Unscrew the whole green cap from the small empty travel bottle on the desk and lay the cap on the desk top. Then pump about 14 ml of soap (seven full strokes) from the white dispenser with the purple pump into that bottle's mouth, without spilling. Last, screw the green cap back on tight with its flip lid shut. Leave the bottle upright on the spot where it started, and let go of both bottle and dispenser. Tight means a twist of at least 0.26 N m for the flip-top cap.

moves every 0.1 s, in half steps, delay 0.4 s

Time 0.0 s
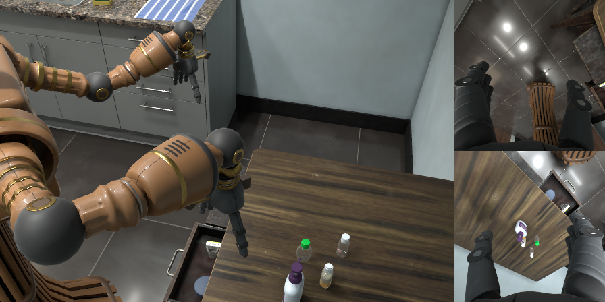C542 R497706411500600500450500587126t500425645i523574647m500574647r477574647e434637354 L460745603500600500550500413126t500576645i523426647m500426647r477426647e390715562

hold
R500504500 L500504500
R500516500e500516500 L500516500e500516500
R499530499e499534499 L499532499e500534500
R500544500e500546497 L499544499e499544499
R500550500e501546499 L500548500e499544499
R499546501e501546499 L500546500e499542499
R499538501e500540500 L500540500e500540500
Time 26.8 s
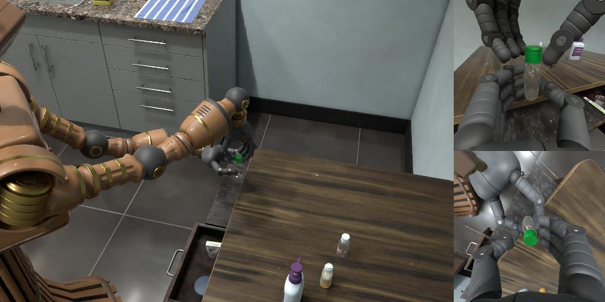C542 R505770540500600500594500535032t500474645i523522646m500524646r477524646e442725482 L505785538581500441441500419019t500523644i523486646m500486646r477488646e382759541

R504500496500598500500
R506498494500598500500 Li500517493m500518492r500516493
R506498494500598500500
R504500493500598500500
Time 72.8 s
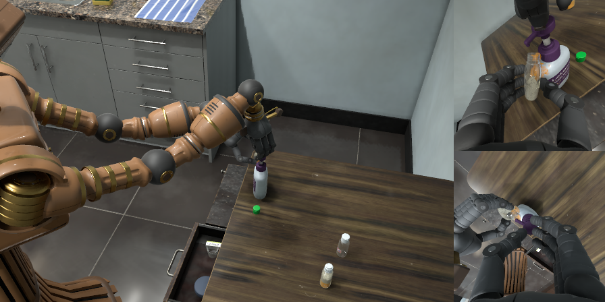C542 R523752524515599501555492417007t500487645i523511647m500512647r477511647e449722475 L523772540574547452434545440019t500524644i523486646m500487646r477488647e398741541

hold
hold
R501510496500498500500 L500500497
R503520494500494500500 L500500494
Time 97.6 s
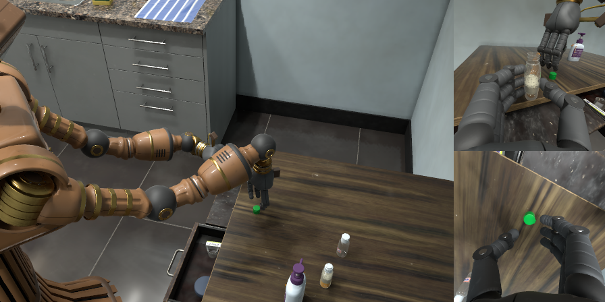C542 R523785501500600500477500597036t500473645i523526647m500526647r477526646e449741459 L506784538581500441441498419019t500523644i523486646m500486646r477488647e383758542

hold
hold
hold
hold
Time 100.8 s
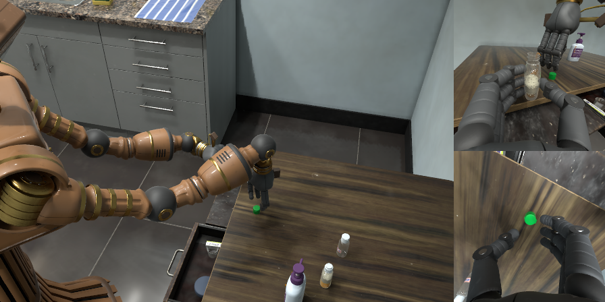C542 R523785500500600500478500597036t500473645i523526647m500526647r477526646e449741459 L506784538581500441441498419019t500523644i523486646m500486646r477488647e383758542

R499500501t500501500m500499500
R499506501t500505499i500498500m500497500r500498500 L499500504
R500512500t500501500m500498500
R499518499t500505498i500497499m500497499r500497499
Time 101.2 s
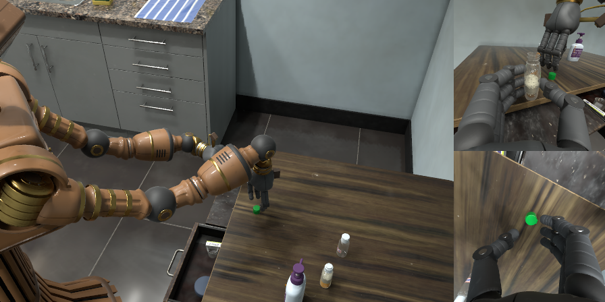C542 R523785500500600500478500598036t500473645i523526647m500526647r477526646e449741458 L506784538581500441441498419019t500523644i523486646m500486646r477488647e383758541

R500524497t500499500i500499500m500500499r500499500
R499528496m500501500
R499528496 L501500499
R499522499
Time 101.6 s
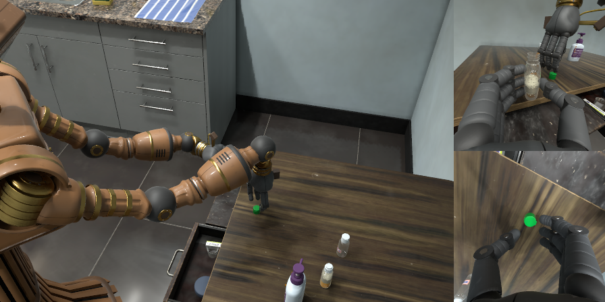C542 R523787500500600500477500597032t500475645i523525646m500524647r477525646e449742459 L506784538581500441441498419019t500523644i523486646m500486646r477488647e383758542

R499514499t500503500i500496500m500496500r500496500
Rt500504500i500495500m500495500
R499502499m500495500r500495500
R500500500t500504500i500495500m500495500r500495500
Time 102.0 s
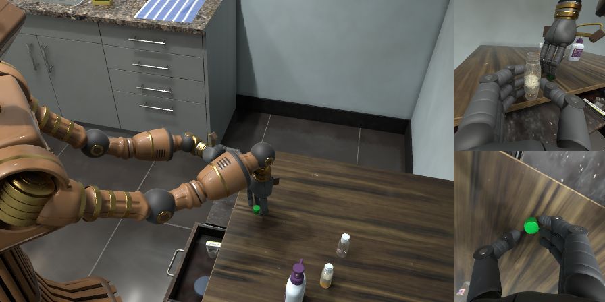C542 R523793500500600500478500597033t500474644i523524646m500525646r477524646e448743458 L506784538581500441441498419019t500523644i523486646m500486646r477488647e383758542

Rt500504500i500495500m500495500r500496500
R500496500t500504500i500495500m500495500r500495500
Rt500504500i500495500m500495500r500495500
Rt500504500i500495500m500495500r500495500
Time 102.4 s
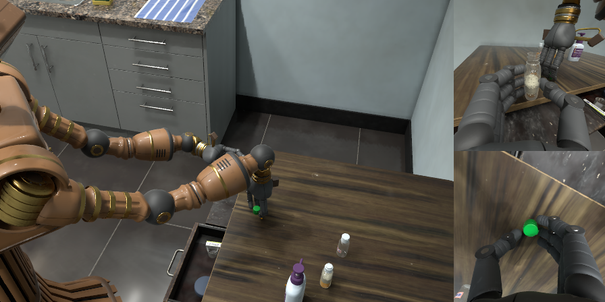C542 R523794500500600500478500597025t500478644i523520646m500520646r477520646e448744458 L506784538581500441441498419019t500523644i523486646m500486646r477488647e383758542

Rt500499500i500495500m500499500r500495500
Ri500500499r500495500
Rt500499500i500501500m500501500r500495500
Rr500495500
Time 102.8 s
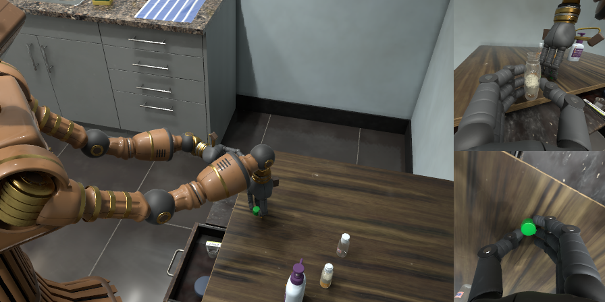C542 R523794500500600500478500597016t500482645i523514647m500515647r477514646e448744458 L506784538581500441441498419019t500523644i523486646m500486646r477488647e383758542

Rr500495500
Rt500504499i500498499m500497499r500499499
R500498500t500510497i500494498m500493498r500497498
R500488500t500515494i500491497m500490497r500495497
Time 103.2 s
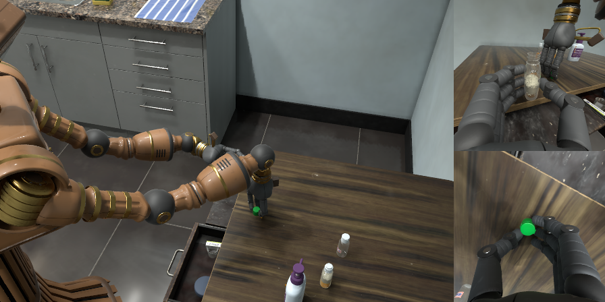C542 R523794500500600500478500597017t500480645i523514647m500515647r477509647e448744458 L506784538581500441441498419019t500523644i523486646m500486646r477488647e383758542

R500476500t500512495i500493497m500492497r500496498
R500470500t500511496i500491497m500492497r500497499
R499472499
R499484499t500511496
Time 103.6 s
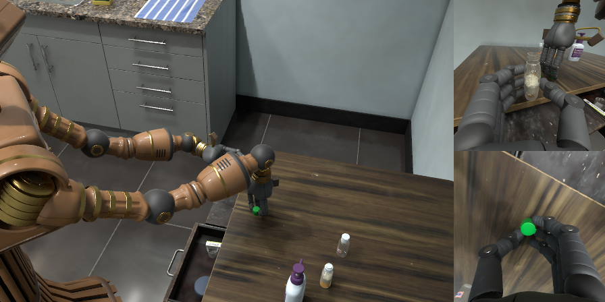C542 R523794500500600500478500597012t500483644i523513646m500513646r477505645e448744458 L506784538581500441441498419019t500523644i523486646m500486646r477488647e383758542

R500494500r500499500
Ri500490496m500491497
hold
R497498500i500489496 L499498499
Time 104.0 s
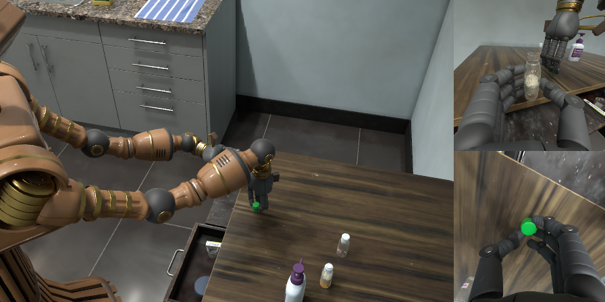C542 R523788500500600500478500597010t500485644i523513647m500513646r477501644e449743458 L506784538581500441441498419019t500523644i523486646m500486646r477488647e383758542

R500500497
L501500499
hold
hold
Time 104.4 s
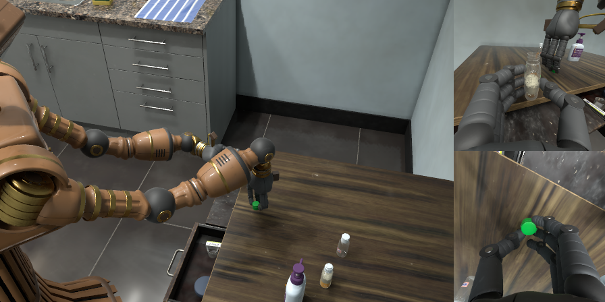C542 R522788500500600500477500597010t500485644i523513647m500512647r477500644e449743458 L506784538581500441441498419019t500523644i523486646m500486646r477488647e383758542

hold
hold
R500498503
hold
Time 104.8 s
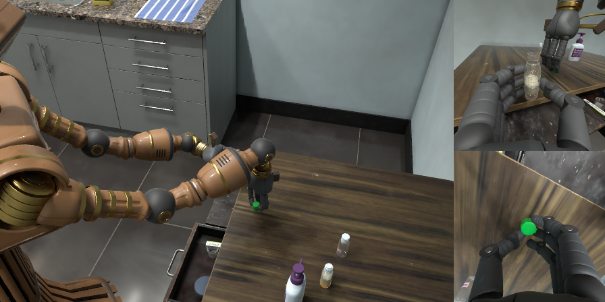C542 R523788500500600500478500597010t500485644i523513647m500512647r477500644e449743458 L506784538581500441441498419019t500523644i523486646m500486646r477488647e383758542

R499498501500498500500
R494494506501490499500 L500498500
R492486514503480497500
R485478524504468496500
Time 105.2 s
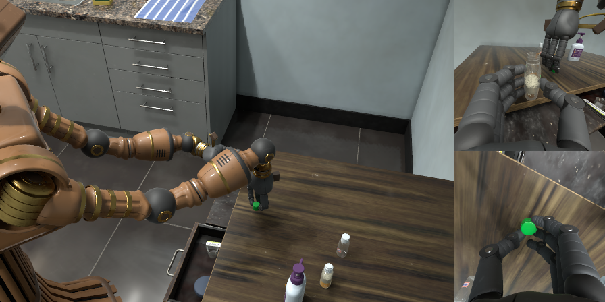C542 R523788500500600500478500597010t500485644i523513647m500512647r477500644e449743458 L506784538581500441441498419019t500523644i523486646m500486646r477488647e383758542

R479470533506454494500
R475462540506442491500
R472456543507436490500
R469454543507434490500
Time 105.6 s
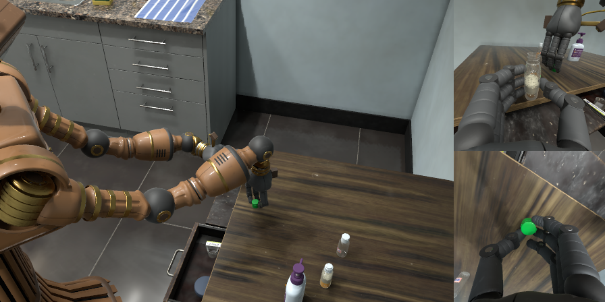C542 R522786502501600502467499594010t500485644i523513647m500512647r477500644e448743459 L506784538581500441441498419019t500523644i523486646m500486646r477488647e383758542

R469454540504432490500
R471458541503432491500
R471460544501432493500
R471466550503432491500
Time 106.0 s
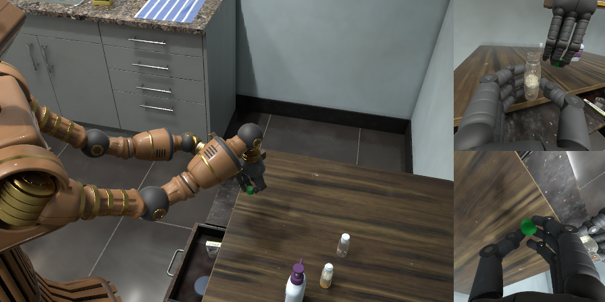C542 R516777511506599508429498570010t500485644i523513647m500512647r477500644e444746463 L506784538581500441441498419019t500523644i523486646m500486646r477488647e383758542

R474474555504432490500
R478482554503438489500
R481486554503446489500
R486494545504458490500 L499498501
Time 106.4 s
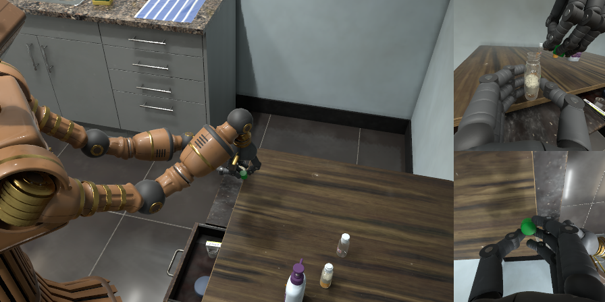C542 R509768521507599514403503524010t500485644i523513647m500512647r477500644e440745468 L506784538581500441441498419019t500523644i523486646m500486646r477488647e383758542

R492498534504472493500 L500500503
R496498518503484497500
R500498506
hold
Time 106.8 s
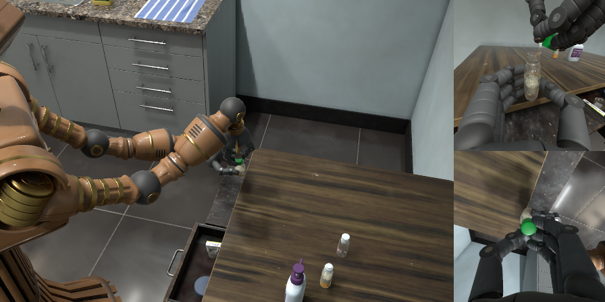C542 R505765533507598519403511480010t500485644i523513647m500512647r477500644e437742474 L506784538581500441441498419019t500523644i523486646m500486646r477488647e383758541

hold
hold
hold
hold
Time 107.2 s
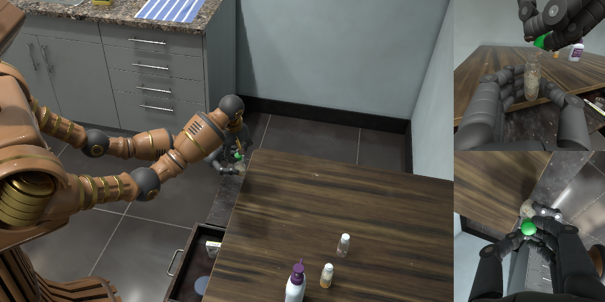C542 R504765537507597522406514470010t500485644i523513647m500512647r477500644e436741476 L506784538581500441441498419019t500523644i523486646m500486646r477488647e383758542

R499500499
hold
hold
hold
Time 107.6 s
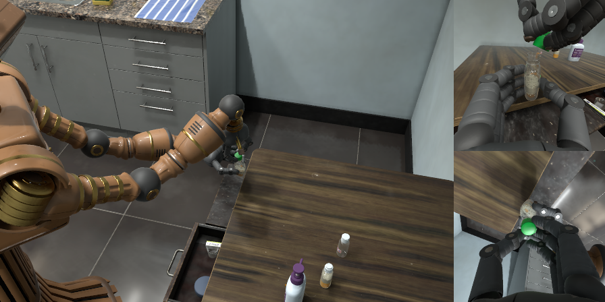C542 R504765537507597522406514470010t500485644i523513647m500512647r477500644e436741476 L506784538581500441441498419019t500523644i523486646m500486646r477488647e383758542

R499504499
R500508497
R500510497
R500510500
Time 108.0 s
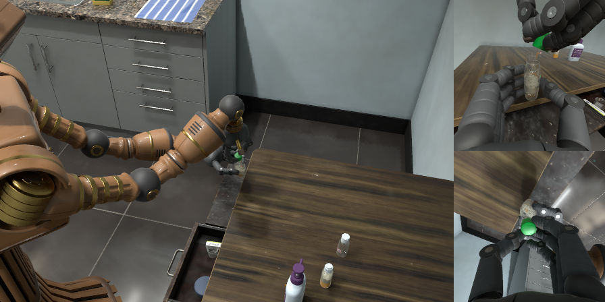C542 R504765537507597522405514471010t500485644i523513647m500512647r477500644e436741476 L506784538581500441441498419019t500523644i523486646m500486646r477488647e383758541

R503506506
R504504510
R503502511
R504502510
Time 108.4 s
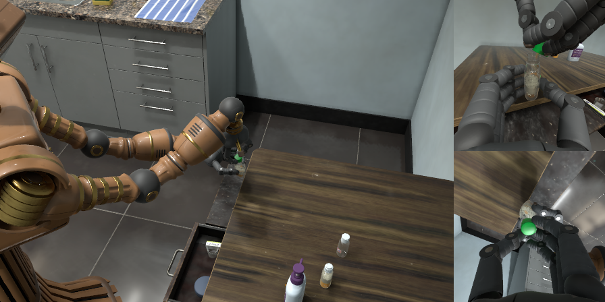C542 R504767536507597522405514471010t500485644i523513647m500512647r477500644e436742476 L506784538581500441441498419019t500523644i523486646m500486646r477488647e383758541

R503502508
R503502506496500501500i500488495m500491496
R501500507486500506500
R503500508477500512500 L499498499
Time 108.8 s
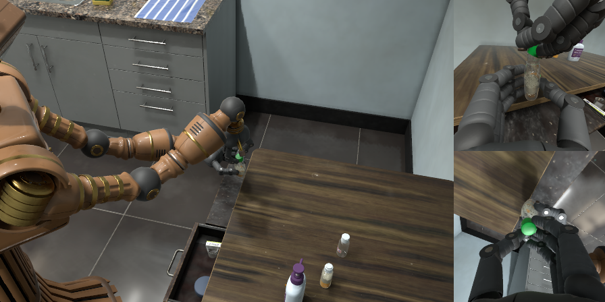C542 R505768538507597522405514471010t500485644i523513647m500512647r477500644e437740476 L506784538581500441441498419019t500523644i523486647m500486646r477488647e383758542

R504502504476500513500 L501500499
R504502501479500510500
R501502501482500507500
R499502499486500506500
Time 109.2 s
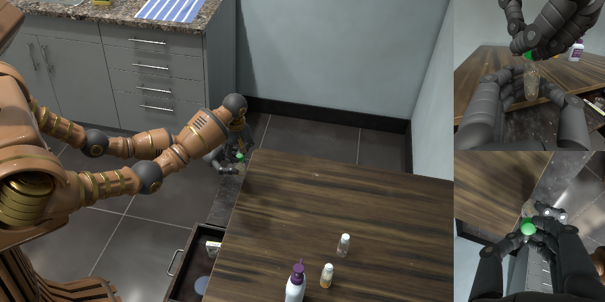C542 R505768540504599514405508470009t500485644i523512646m500512646r477500644e439735478 L506784538581500441441498419019t500523644i523485647m500486646r477488647e383758542

R497504497490500504500 L499498499
R497506497
R497506500
L500496503
